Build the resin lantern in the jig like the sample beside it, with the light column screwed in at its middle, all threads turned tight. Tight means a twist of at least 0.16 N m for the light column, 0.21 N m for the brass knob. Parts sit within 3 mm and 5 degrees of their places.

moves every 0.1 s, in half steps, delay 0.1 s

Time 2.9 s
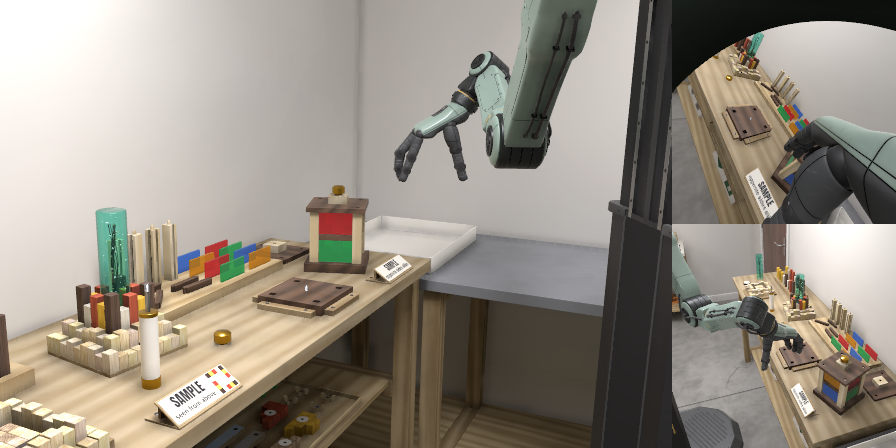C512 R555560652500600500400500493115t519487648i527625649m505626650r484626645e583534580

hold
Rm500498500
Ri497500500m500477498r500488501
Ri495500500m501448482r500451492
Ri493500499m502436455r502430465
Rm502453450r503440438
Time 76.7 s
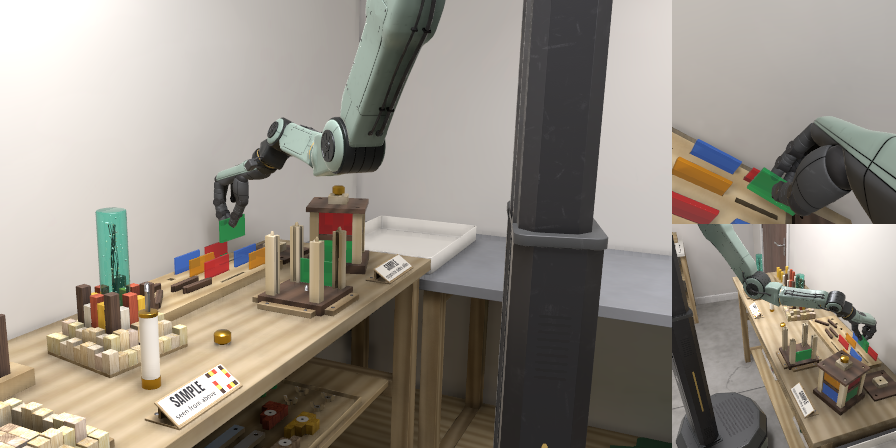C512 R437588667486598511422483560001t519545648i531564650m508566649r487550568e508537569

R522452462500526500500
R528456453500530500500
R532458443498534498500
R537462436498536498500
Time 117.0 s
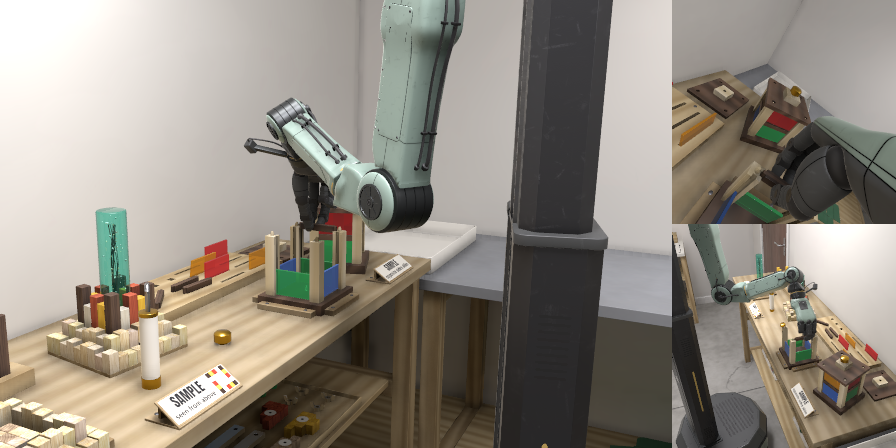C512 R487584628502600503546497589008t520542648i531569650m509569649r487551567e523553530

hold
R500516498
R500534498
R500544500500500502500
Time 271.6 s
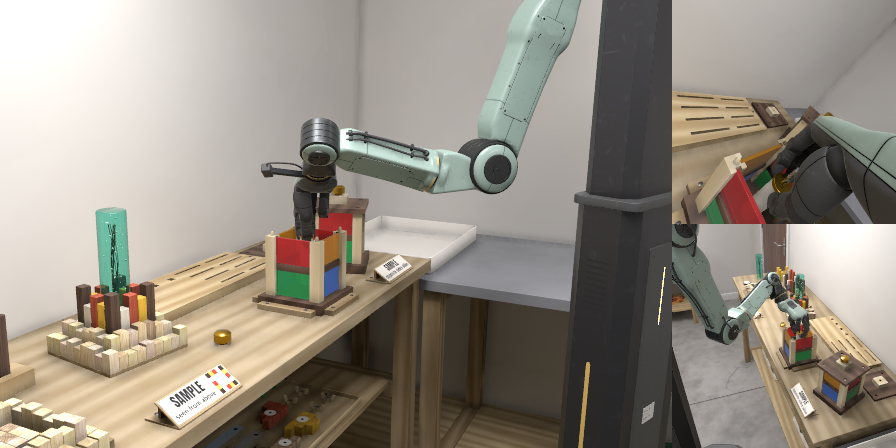C512 R485587615499599514493485599021t520532649i532571651m508573650r486552568e573548600

Rt501501500i500499500m500499500
Rt500499500i501500500m501500500
R500500498500498500500i500501500m500501500
R500500498500492500500t500499500
R500500500500478500500t500499500i499501500m500501500
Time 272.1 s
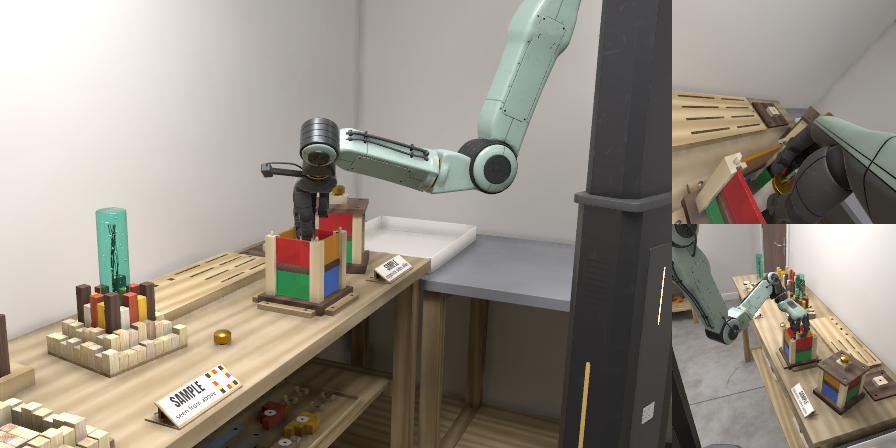C512 R484587615499599514492486599024t519531649i532573651m508575650r486552568e574549600

R502500500500460500500t500497500i500503499m500503499
R502500502500438500500t500494500i500509499m500509499r500498504
R502500502498424500500t500494500i499512499m500511499r501497507
R504500501498424500500t500497500i499509500m500507500r501497508
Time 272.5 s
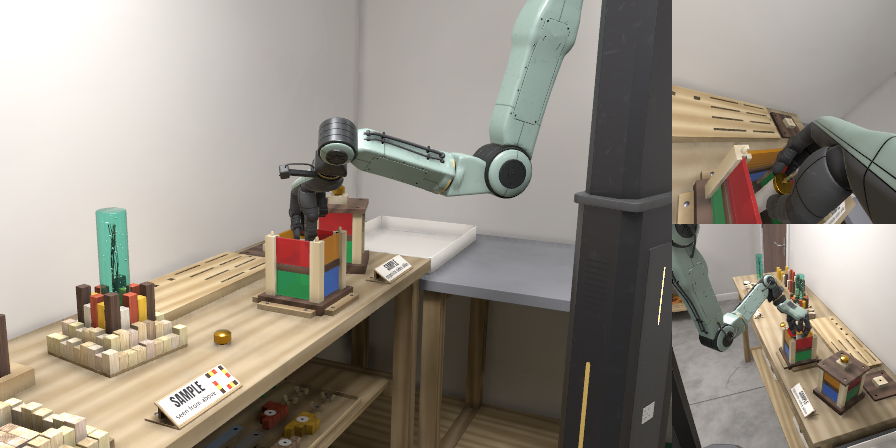C512 R484587615495599513456486589034t519527649i532579650m508581649r486550570e589552605

R502500502500430502500t500501500i499504500m500502501r500499507
R500500502500432502500r500500505
R500500500498438500500t500503500i500499500
R500500500498446500500m500499500r500500502
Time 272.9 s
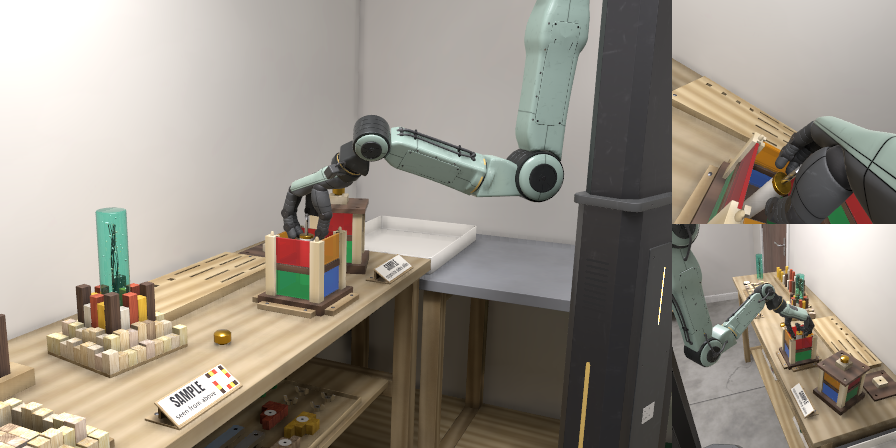C512 R485587615490599508416487553040t519526649i531585650m508585650r486548578e603553608

R500500502498450502500t500501500
R500500502498450502500
R502502502498450500500
R500500502500450500500
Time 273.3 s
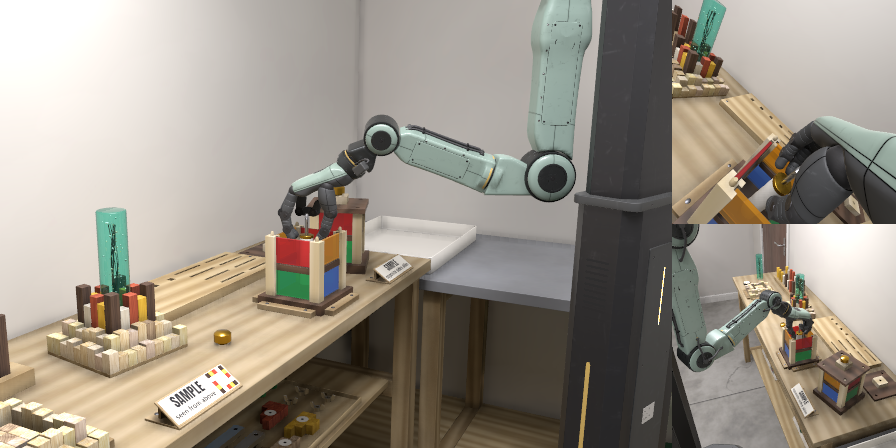C512 R485587614487599503402487516038t519528649i531584650m508585650r486548580e606553608

R498500502500450500500
R498500502498450500500
R500500500498446500500
R500500500500442500500
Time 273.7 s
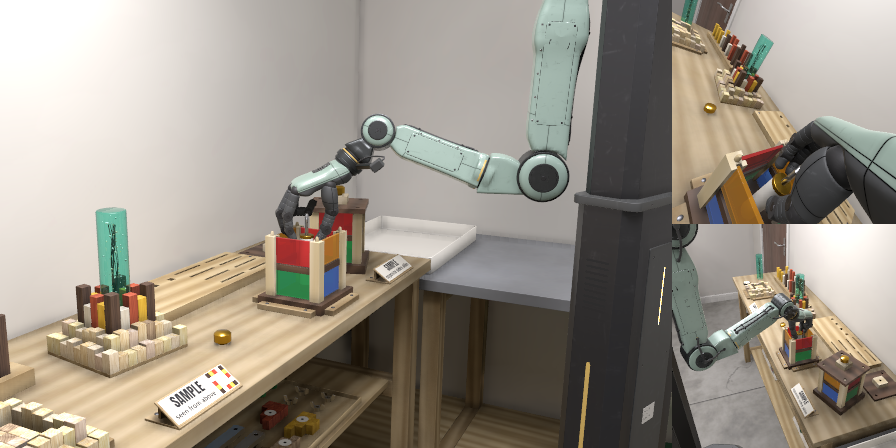C512 R484587614487599497403486478038t519528649i531584650m508585650r486548580e601553609

R500500502500440498500
R498500502500436498500
R498500500500428498500
R498500500500420498500
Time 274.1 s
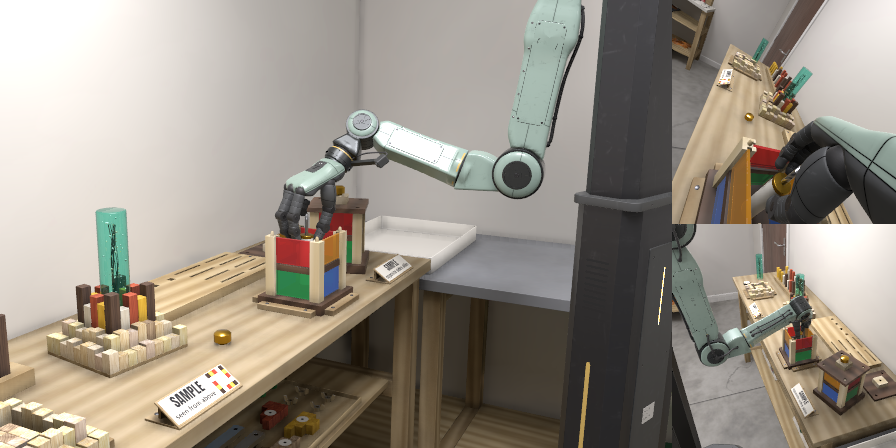C512 R485587614489599492425486435038t519528649i531584650m508585650r486548580e587552615

R498500502500416498500
R500500500499414496500
R500500500499428496500
R500500500500446498500
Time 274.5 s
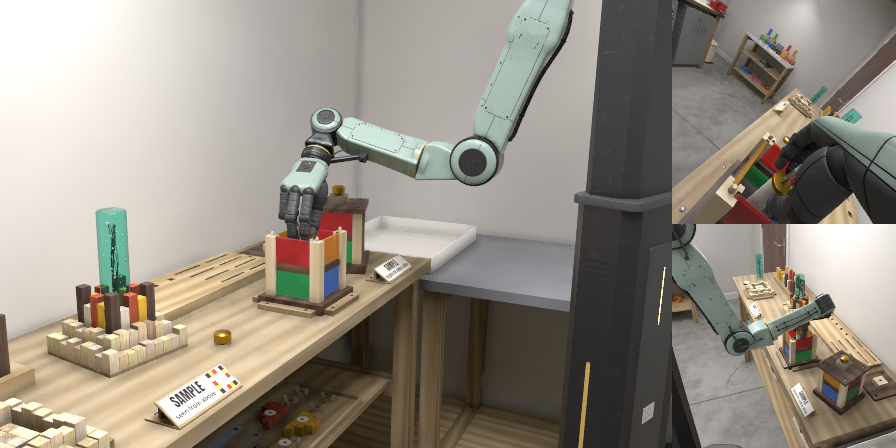C512 R484587614496599487478486403038t519528649i531584650m508585650r486548580e566545623

R502500498502468498500
R502498498502488498500
hold
hold
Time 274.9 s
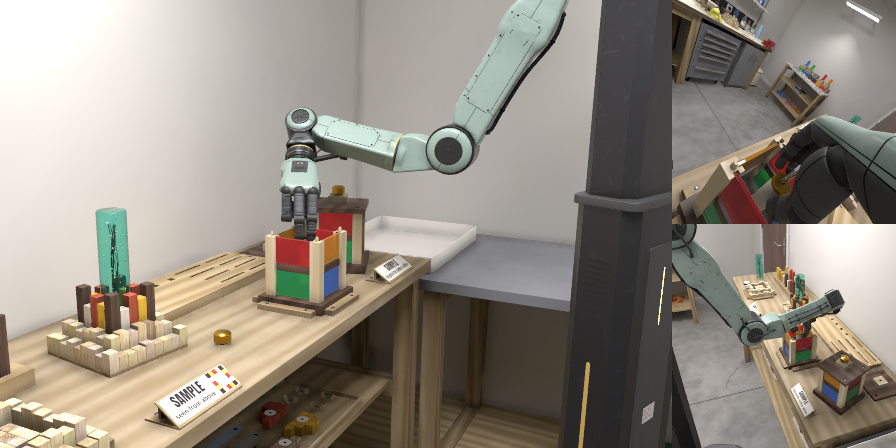C512 R485587614500599486498486401038t519528649i531584650m508585650r486548580e561542624

hold
Ri500499500m500499500
R500500500t500504500i500495500m500495500
Rt500505500i500494500m500495500
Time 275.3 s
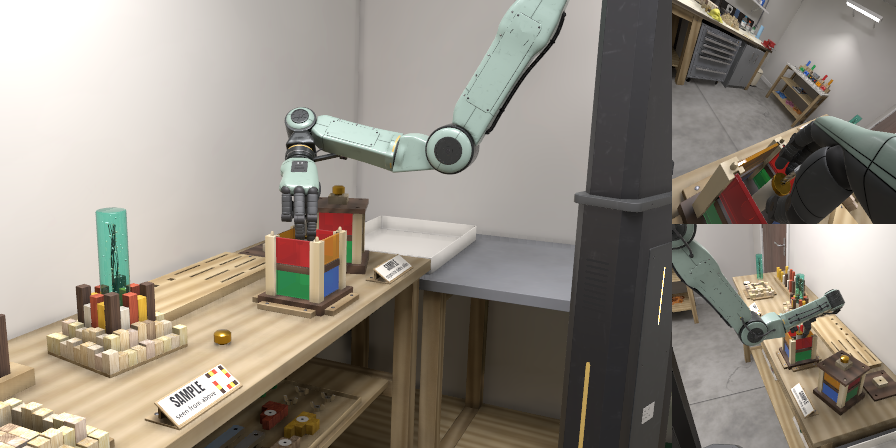C512 R485587614500599487498487401036t520528649i531583650m508583650r486548580e561542624

Ri500494500m500494500
Rt500499500i500494500m500494500
Rt500499500i500494500m500494500
Ri500494500m500494500
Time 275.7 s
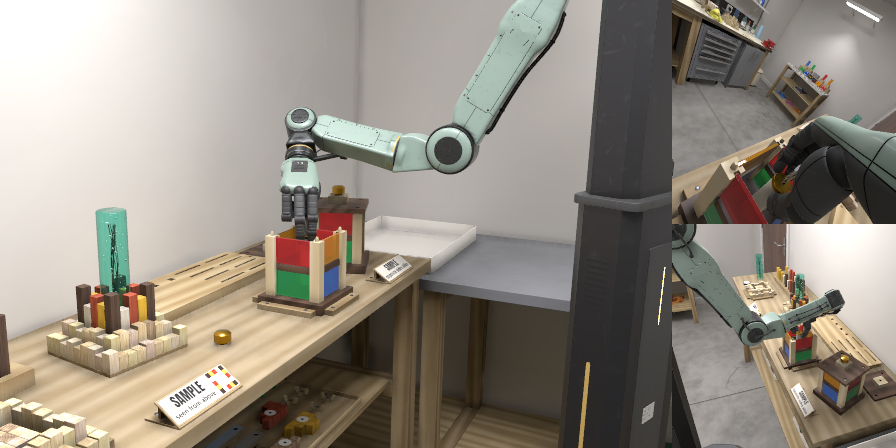C512 R485587614500599487498487401026t519530649i531575650m508575650r486548580e561542624

R500500500i500494500m500494500
Rt500502500i500498500m500499500
Rt500506499i499497499m500498499r500500499
Rt501510498i499496498m499497498r500500496
Rt501511497i499495497m499495497
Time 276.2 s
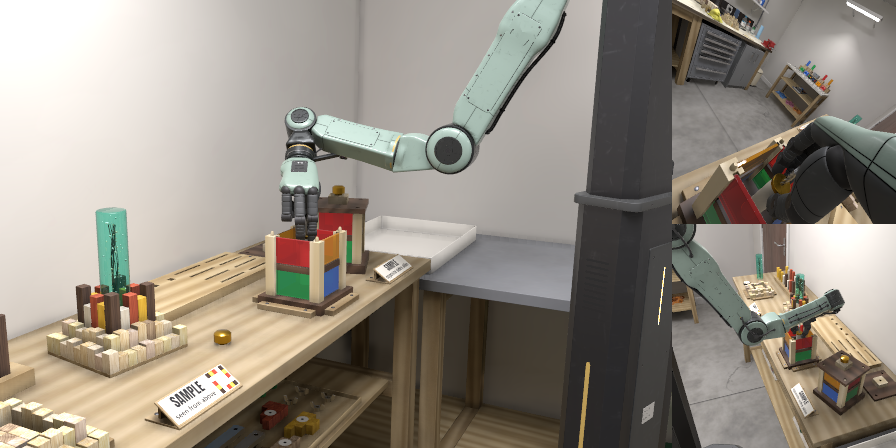C512 R485587614500599487498487401023t519531649i531573651m508573650r486548579e561542624

Rt501510498i499494498r500500496
R500500500500514500500t501511498i499493498m500494498r500500497
R500500500500532500500r500500497
R500500500500554500500r500501497
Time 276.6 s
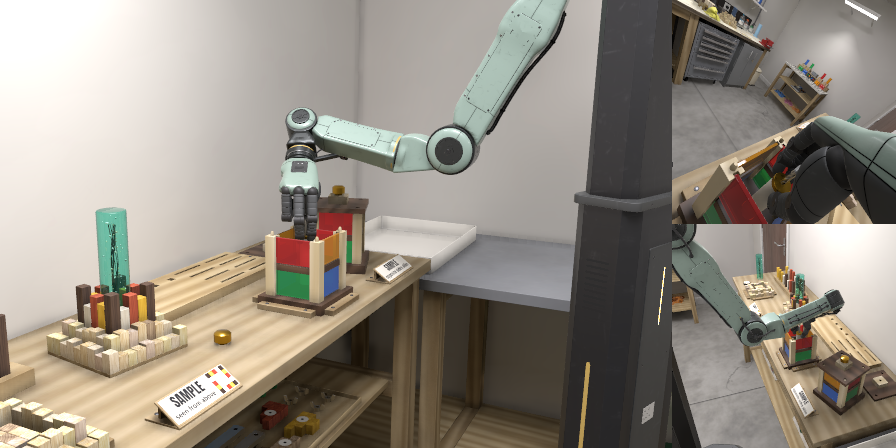C512 R485587614499599487490487401021t519532648i531572650m508572650r486549574e565544623

R502500500500574500500
R502500500500582502500r500501497
R502500500500584502500
R502500500500582502500r500501497
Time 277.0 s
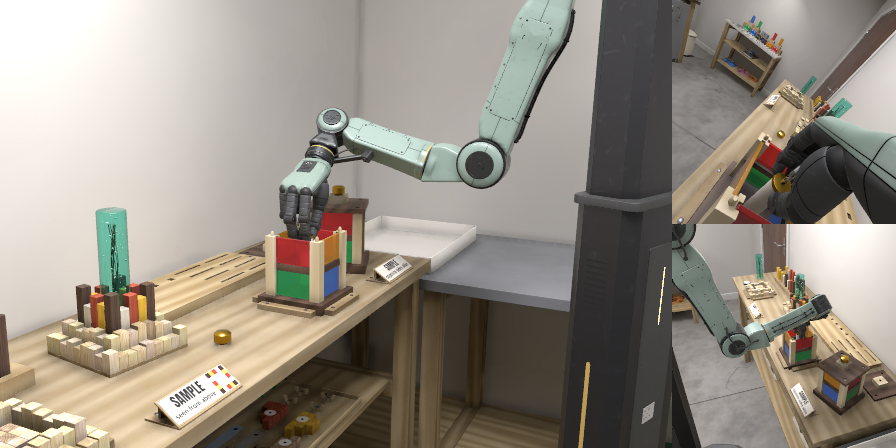C512 R484587614493599489439487422021t519532649i531572650m508572650r486550571e585551616

R502500500500574502500
R500500500502564502500
R500502498502562500500r500501499
R502502498500558500500
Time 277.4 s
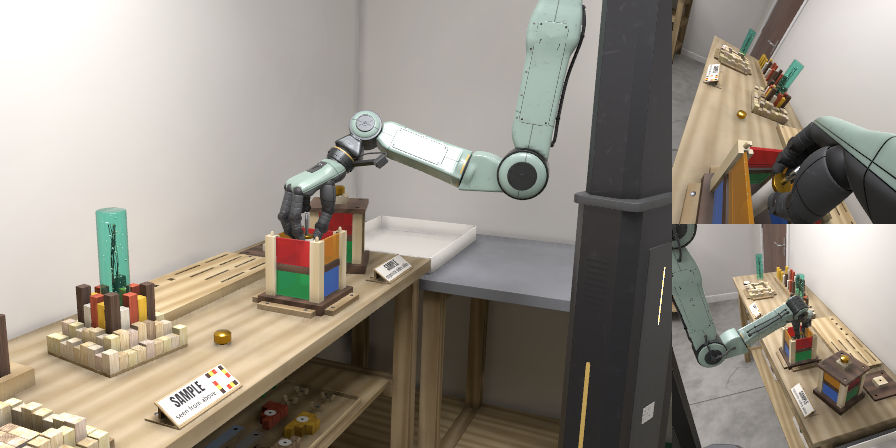C512 R484587615488599495407487465021t519532649i531572650m508572650r486551568e600553610

R502500500500552502500
R500500500502550502500
R500502498502550500500
R500500498502552500500
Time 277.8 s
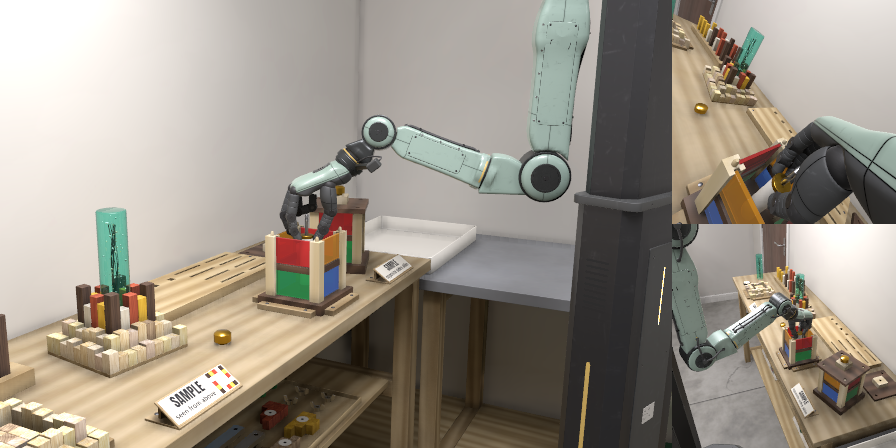C512 R484587615487599501401487506021t519532649i531572650m508572650r486551568e606554608

R500500498500552500500
R500502498500552500500
R500500498502552500500
R500500498502554500500
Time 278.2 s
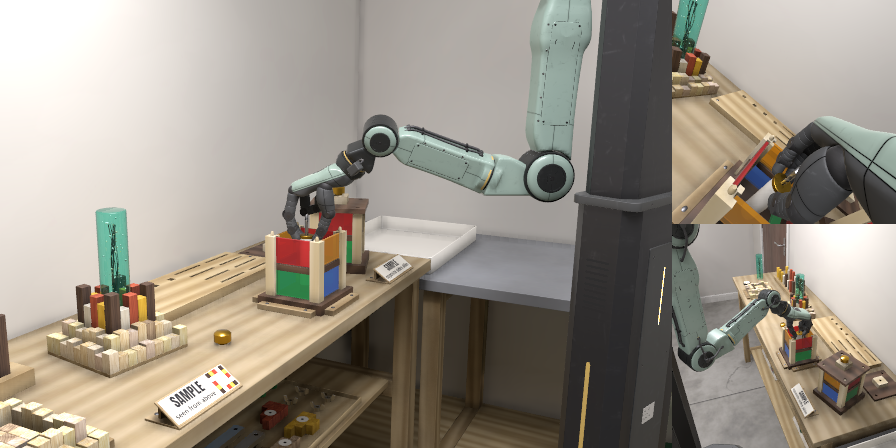C512 R484587615488599506411487544021t519532649i531572650m508572650r486551568e603554608

R500500498500562500500
R500500498500568498500
R498500498502570498500
R498502498502578498500
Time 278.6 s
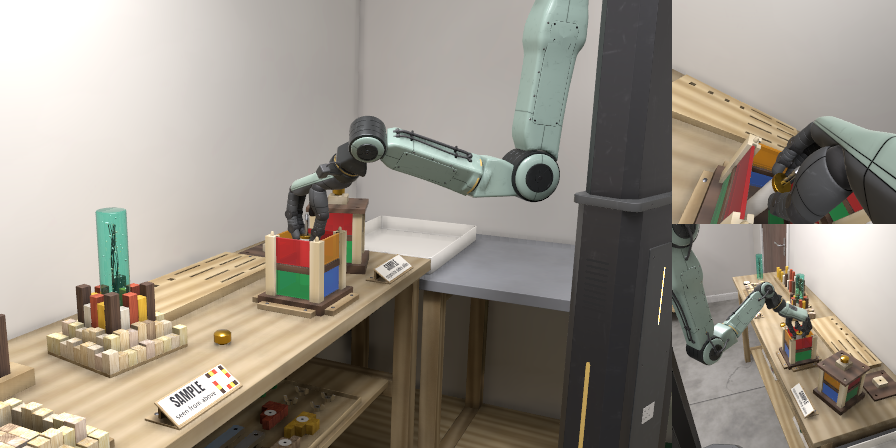C512 R484587615491599511442486580021t519532649i531572650m508572650r486551568e590552605

R498500498500576498500
R498500498500562498500
R498500500499542496500t504511498
R500500500499520496500
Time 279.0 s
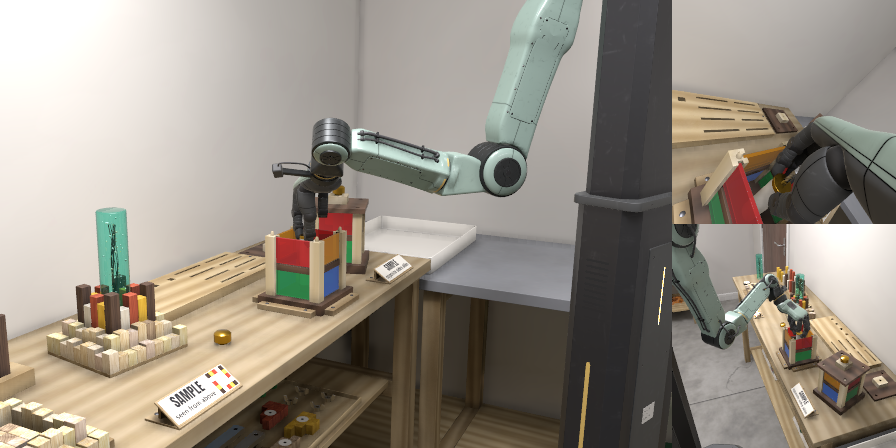C512 R484587615498599514489486598021t518532649i531572650m508572650r486551568e574549600

hold
R500500498
hold
hold
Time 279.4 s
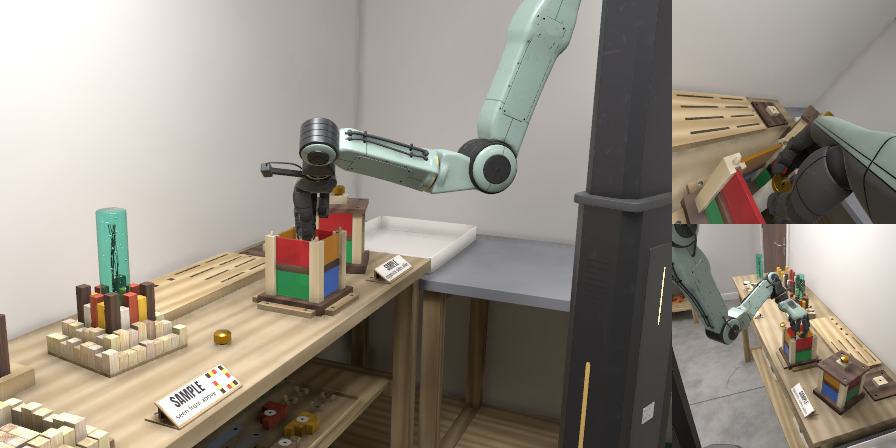C512 R485587615500599514494486599021t519532649i531572650m508572650r486551568e573548600

Rt502510498m500495498
R500500500500498500500t501504499i499498499m500498499
R500500500500496500500t500499500i500501500m500501500
R500500500500494500500
R500500500500482500500t500499500i500501500m500501500
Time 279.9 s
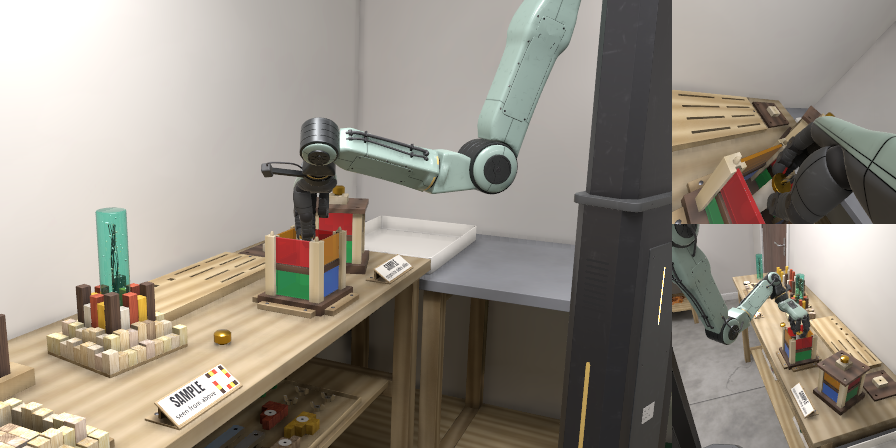C512 R485587615499599514491486599023t519531649i531573650m508573650r486551568e574548600

R500500500500466500500t500499500m500501500
R502500500500444500500t500498500i500502500m500502500
R502500500500428500500t500495500i500507500m500507500r500499502
R504500501498426502500t500494500i500511500m500513499r500499506
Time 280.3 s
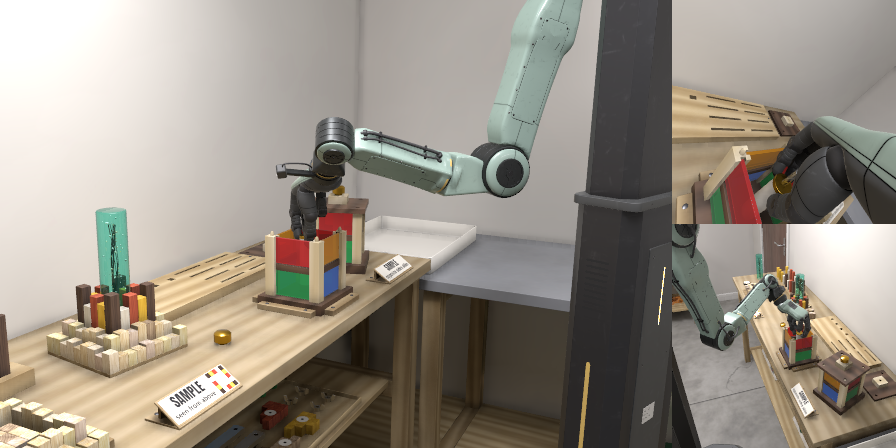C512 R484588615496599513459486590027t519529649i531575650m508575650r486551568e587552604

R502500502498428502500t500497500m500509499r500497508
R500500502500432502500m500504500r500498508
R500500500500440502500t500502500r500499506
R502502500498446500500m500499500
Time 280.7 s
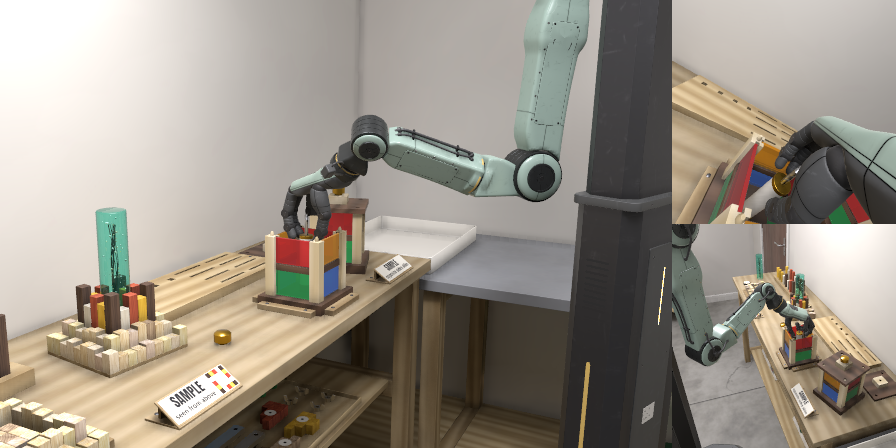C512 R484587615490599509419487557041t519525649i531585650m508586650r486548577e602553608

R502502502498446500500t500502500
R500500502498448502500r500500501
R500500502498450500500
R500500502498450500500
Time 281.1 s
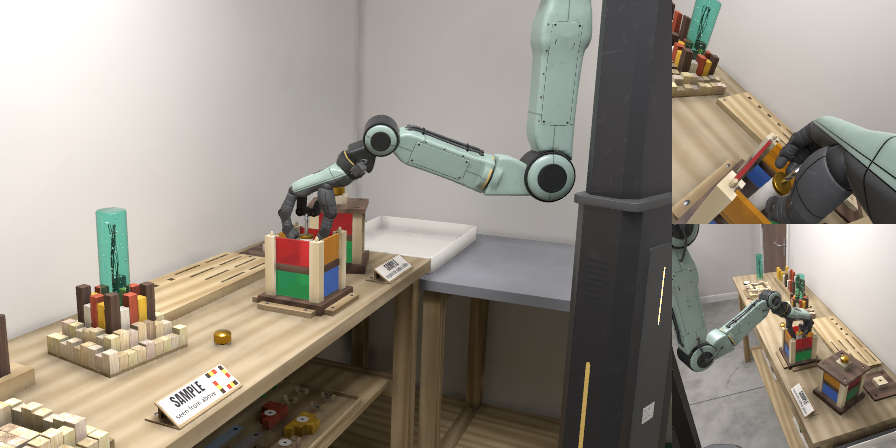C512 R485588615487599503403487520039t519527649i531585650m508585650r486549579e606554608

R498500502498450500500
R498500500500450500500
R500500500500448500500
R500500502498446500500
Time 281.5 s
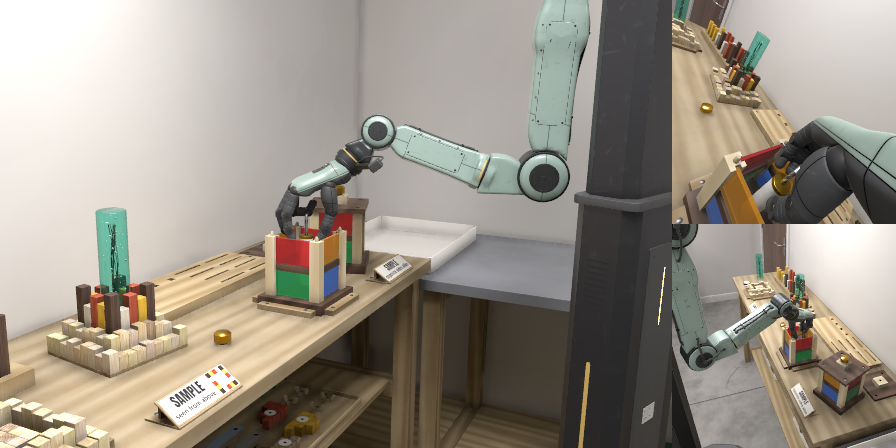C512 R484588614487599498403487481038t519527649i531585650m508585650r486549580e601553609

R500500502498448500500
R498500502500456500500
R498500500500470500500
hold
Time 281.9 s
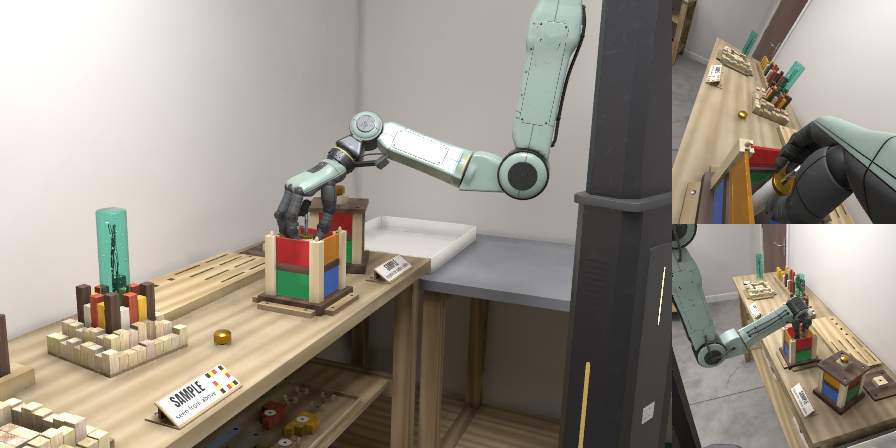C512 R484587615488599493416486448038t519527649i531585650m508585650r486549580e593553612

R502500500500498498500
hold
Rt500501500i500499500
Rt500504500i500495500m500496500
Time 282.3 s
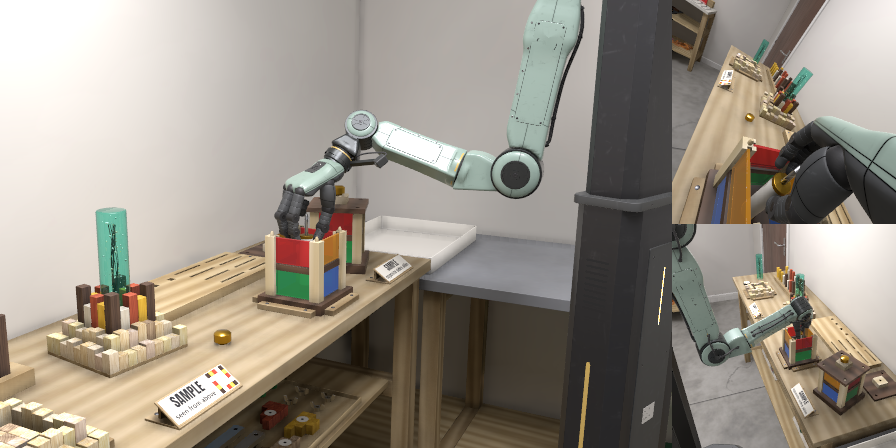C512 R484587614489599492418486445038t519527649i531585650m508585650r486549580e593553613

Rt500505500i500494500m500495500
Rt500505500i500494500m500495500
Rt500505500i500494500m500495500
Rt500500499i500494500m500495500
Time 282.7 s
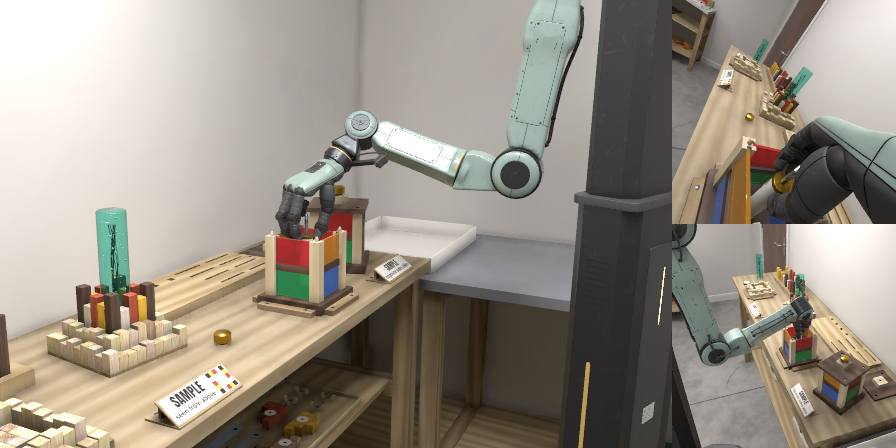C512 R484587615489599492417486445028t519531649i531579650m508580650r486549580e593553613

Rt500499500i499494500m500495500
Ri499494500m500495500
Ri500499499m500495500
Rt500502500i500497499m500499500
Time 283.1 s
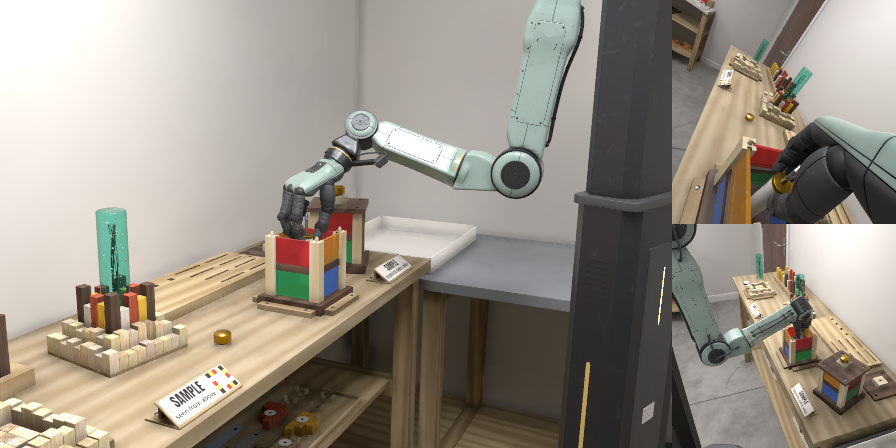C512 R484587614489599492417486445024t519530649i531573651m508574650r486549580e593553613

Rt501507499i500496499m500499499r500500499
Rt501510498i499494499m500498498r500500496
hold
R500500500500510500500i499493498m500496499r500500496
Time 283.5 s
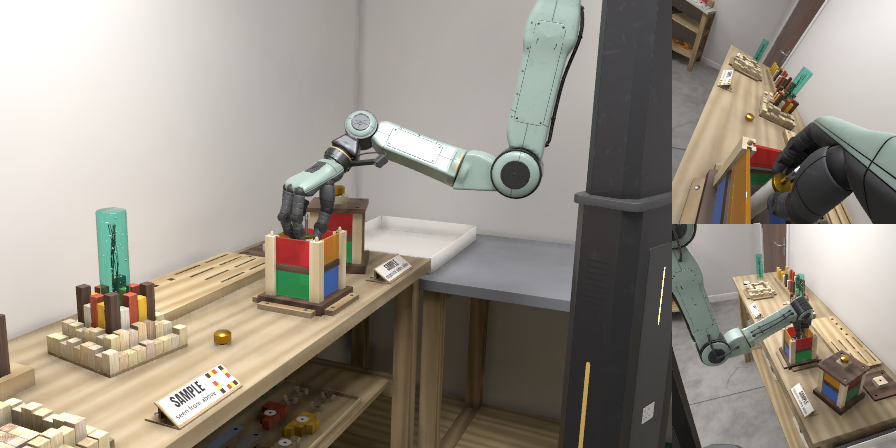C512 R484587614489599492417486445022t519532649i531573651m508574650r486549577e593553613

R500500500500526500500r500500497
R502500500500542500500r500500497
R502500500502550500500t502509498r500501497
R500500500502554500500t502510498m500495498r500501497
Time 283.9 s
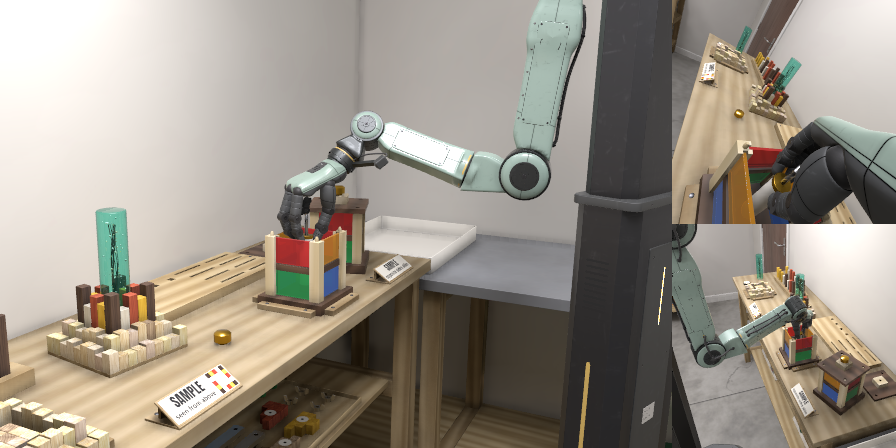C512 R484588615488599495407487466021t518532649i532572650m508574650r486549573e600553610

R500500500500554502500t502511498i498493498r500501497
R502500500500552502500r500501497
R502500500502550500500r500501497
R500500500502546500500r500501498
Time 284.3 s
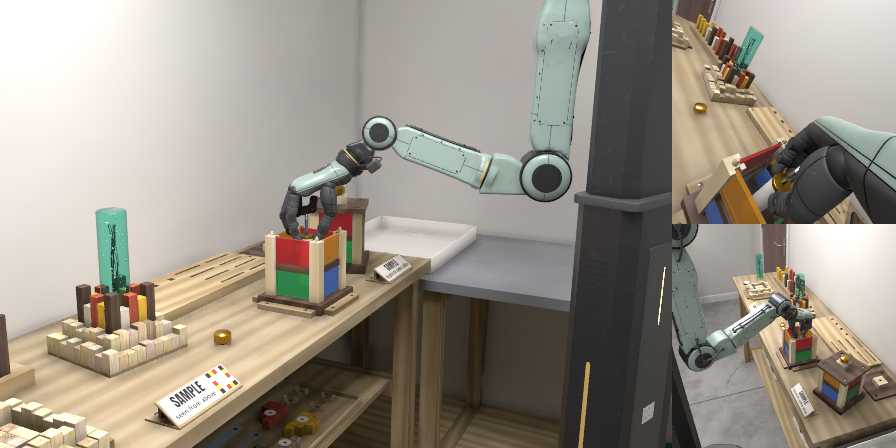C512 R484588615487599501401487506021t519533649i531573651m509574650r486550569e606554608

R500500500500542500500m499494498r500501499
R500498502500528502500
hold
Rt502511498m500496498
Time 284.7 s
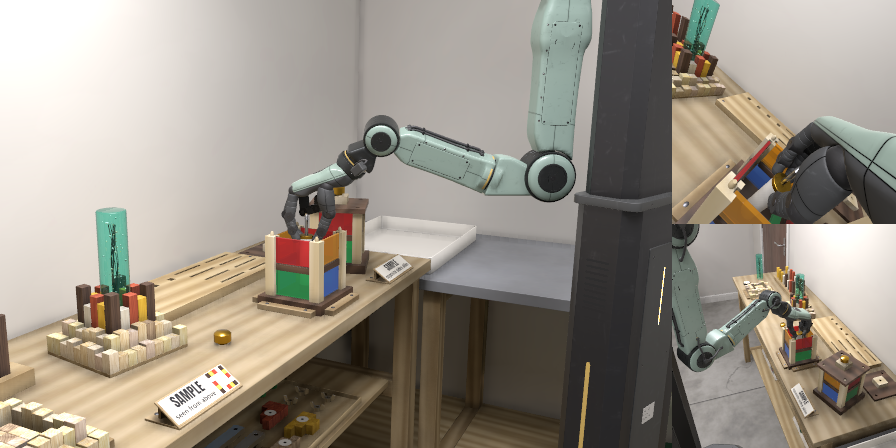C512 R484587615487599505406486531021t519532649i531572651m508573650r486551568e606554608

Rt502512497
R500500500t502513497i498492498m500495498
Rt503521494i498488496m500491496r500500501
Rt504528491i497485494m499488494
R500500502500504500500t503521494i498488496m499491496r500501500
R500500500500510500500r500500499
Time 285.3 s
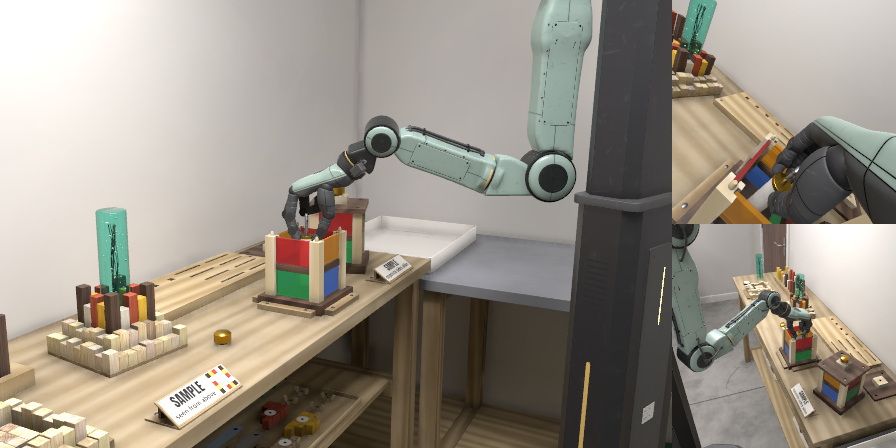C512 R484588615487599505406486532020t519533649i531572650m508572649r486552568e606554608

R500500500500518500500t503521494i498488496
R500500500500524500500t503520494
R500502500500528498500
R500502500500532498500
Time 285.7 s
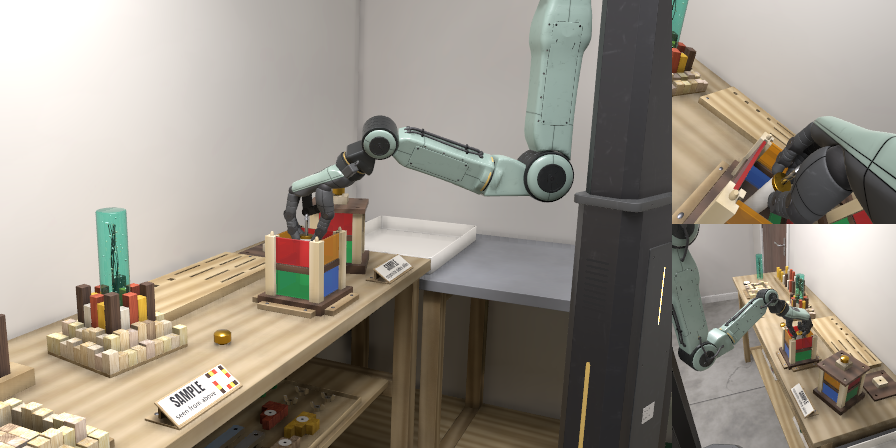C512 R484588615488599507413486548020t519533649i532572650m508573649r486551567e603553608

R500500500500534500500
R500500500502534500500
R500500502502534500500
R500500502500534500500t506521494i497488496
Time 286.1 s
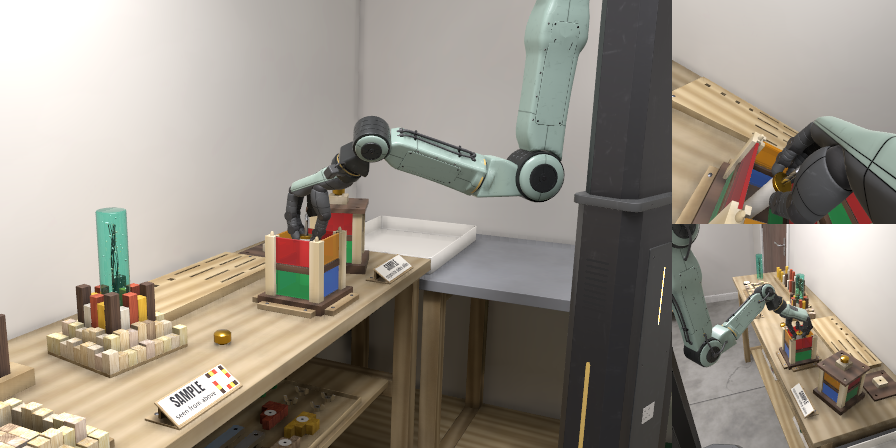C512 R484588615490599510429486569019t517533648i532571650m508573649r486551567e598553607

R500500502500534500500t507524493i497487495m500489495
R500500502500534500500t508527492i496486495m500488495
R500500502500534500500t509528491i496485494m500487494
R500500502502534498500
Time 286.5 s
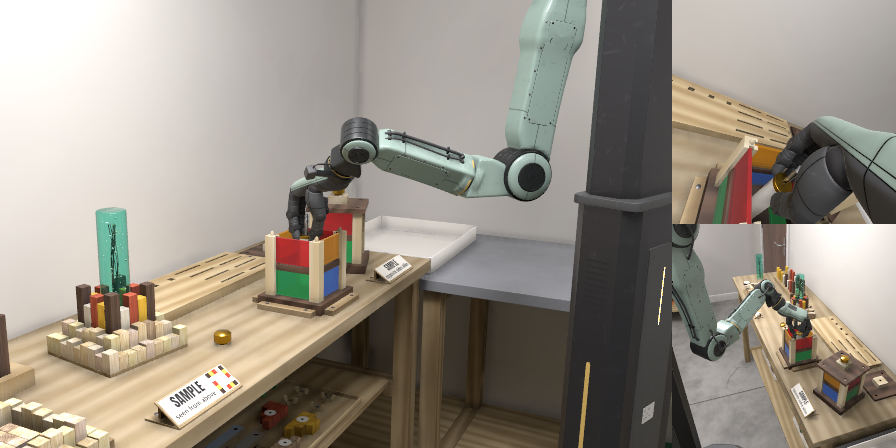C512 R484588615492599512449486585019t515534648i531571650m508573649r486551567e590552605

R502500502502534498500t511528491
R502500502500530500500
R502498502500522500500
R502498502500512500500
